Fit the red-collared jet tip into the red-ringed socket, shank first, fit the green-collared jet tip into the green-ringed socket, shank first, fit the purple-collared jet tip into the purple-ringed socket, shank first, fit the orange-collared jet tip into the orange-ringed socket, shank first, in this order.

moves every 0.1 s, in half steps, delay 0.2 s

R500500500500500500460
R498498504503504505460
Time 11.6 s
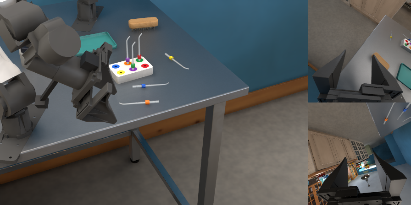C536 R479631424582555517494479598075 L507634591558563448440490421075

R496496512506508515460
R498490527513512525472
R502480550517514536500
R514468571518512543500
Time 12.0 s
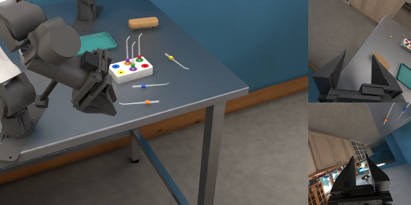C536 R479631425581556517495478597024 L507634591558563448440490421075

R523464589517510548500
R528472609516508554500
R532486628511506558500
R530498640506502561500
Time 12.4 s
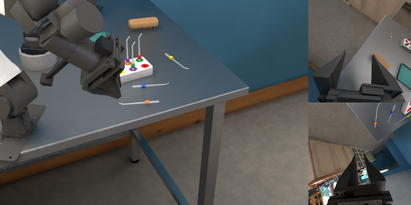C536 R482627436572565523496471596023 L507634591558563448440490421075

R528506644497500562500
R525510643488498563500
R524510642480498561500
R523508636473496556500
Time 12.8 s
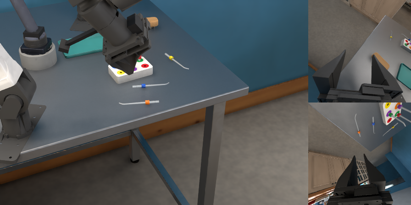C536 R488625456553579530496467594023 L507634591558563448440490421075

R521510629466496553500
R521512625462496546500
R528514625458494539500
R535526626456494528500
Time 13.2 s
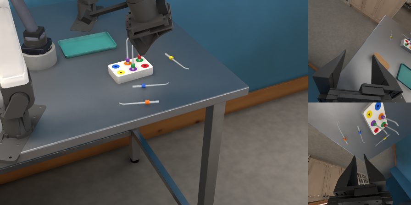C536 R493625477532591526495474596023 L507634591558563448440490421075

R544546625460492519500
R546570617464492510500
R544592604470492504500
R536600583473494502500
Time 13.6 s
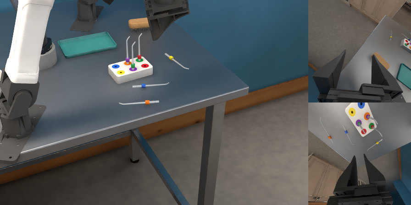C536 R501628497521597514491487599023 L507634591558563448440490421075

R525592565478496502500
R517570544
R509546527488500500500
R505524516
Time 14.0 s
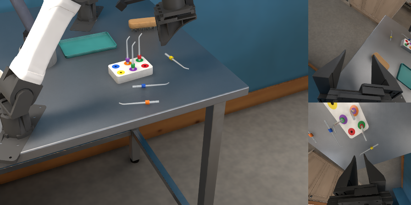C536 R505640509519598505487497599023 L507634591558563448440490421075

R503512510
hold
hold
hold
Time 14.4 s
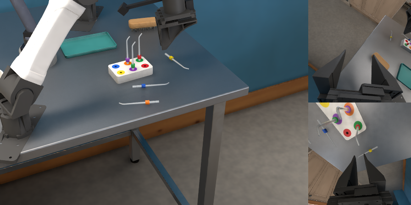C536 R505643512519598503487500599023 L507634591558563448440490421075

R493498511505502497500
R484490516511502496500
R470490520516504495500
R454490520519504493500
R443482522521504492500
R438480521522504489500
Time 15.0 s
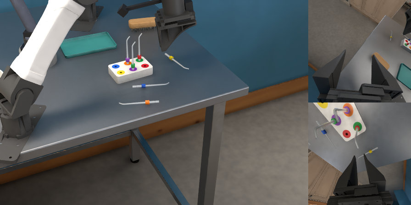C536 R504645512518598502487500599023 L507634591558563448440490421075

R438488516518504491500
R438498509512504493500
R448504503
R461504500504504495500
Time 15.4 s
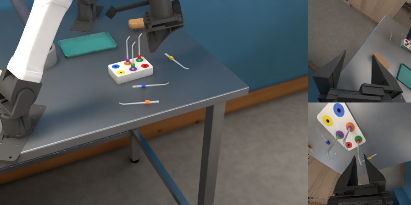C536 R496645512519598507488496599023 L507634591558563448440490421075

R476498503
R489492504503502493477
hold
hold
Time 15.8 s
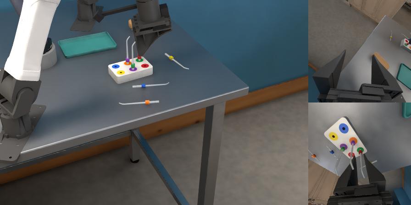C536 R489647511519598507489495599023 L507634591558563448440490421075

hold
hold
hold
hold
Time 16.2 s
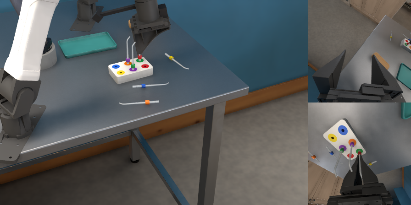C536 R489647511519598507490495599004 L507634591558563448440490421075

hold
R497478502
R493470500501500497500
R492460498
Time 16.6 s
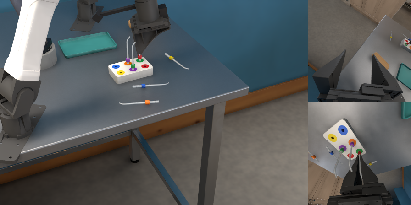C536 R489647511519598507490495599004 L507634591558563448440490421075

R492450498
R492440498
R495434499501498497500
R503436493503494498500
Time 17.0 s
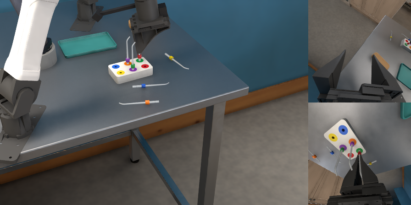C536 R488646511519598507490495599004 L507634591558563448440490421075

R512444488505490497500
R521460476507482496500
R525474464507476496500
R527484456509476495500
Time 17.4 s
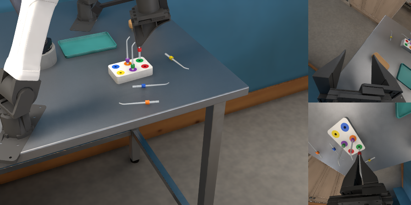C536 R489641510519598507488495599004 L507634591558563448440490421075

R526492454508478493500
R517500462
R509506476505486497500
R503504489
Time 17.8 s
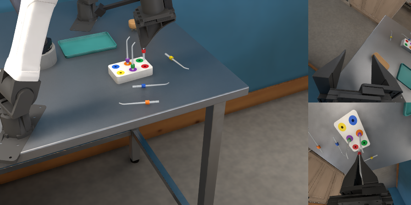C536 R492640505519598509481494598004 L507634591558563448440490421075

R502500496505494497500
R501496497
hold
hold
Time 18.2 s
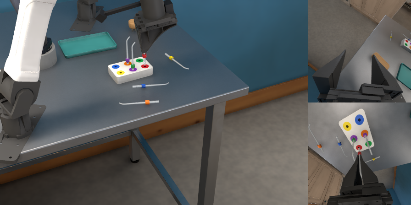C536 R493642503519598510477494597004 L507634591558563448440490421075

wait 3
R502488499
hold
hold
R507494500501500495500
R512500500498500492500
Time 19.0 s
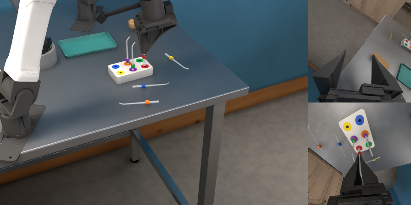C536 R493643503519598510477494597004 L507634591558563448440490421075

R505500501497500495500
R501500502499500498500
R498500501500500500500
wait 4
R497510499498500504500
R496520498496500505500
R496526498494500506500
R496530498
R496530498493500509500
R496530498
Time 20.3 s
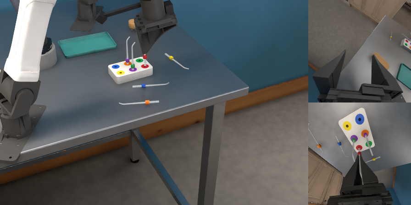C536 R493643503519598510477495597004 L507634591558563448440490421075

R496524498
hold
hold
hold
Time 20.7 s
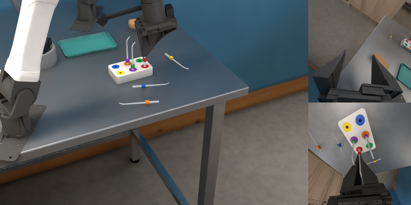C536 R493645503518598509477496597004 L507634591558563448440490421075

hold
R496520498495498503500
R496526498495496503500
R495530499494494501500
R496534500493494500500
R496538500
R496538500493494500500
R495534499
R493532497494494501500
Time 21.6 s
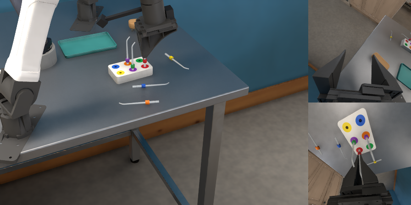C536 R492646503518598508476496597004 L507634591558563448440490421075

hold
R493524497
hold
hold
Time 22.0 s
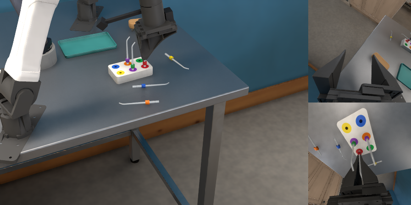C536 R492648503518598508475497597004 L507634591558563448440490421075

R498510497498498501519
R501498497500502500500
R501494497
hold
hold
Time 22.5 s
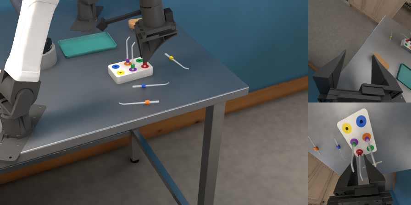C536 R492648503518598508475497597023 L507634591558563448440490421075

hold
R498480497
R494464494
R489446490498500501500
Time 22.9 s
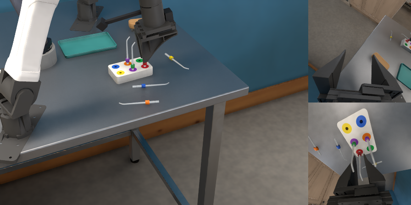C536 R492648503518598508475497597023 L507634591558563448440490421075

R487426487498502501500
R492406491
R496392493502504496500
R496386500504506491500
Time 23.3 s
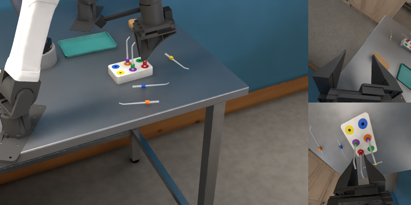C536 R491645502516598506475498597023 L507634591558563448440490421075

R494392506506510483500
R484414505510518473500
R470440501513524467500
R455470494516528465500
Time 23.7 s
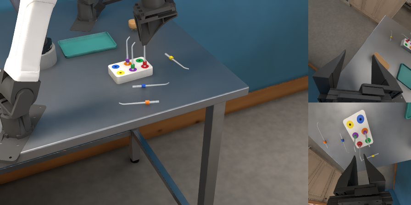C536 R492633502520598508477497597023 L507634591558563448440490421075

R443504487516528467500
R448526482512524474500
R460536484509520480500
R476530491505514485500
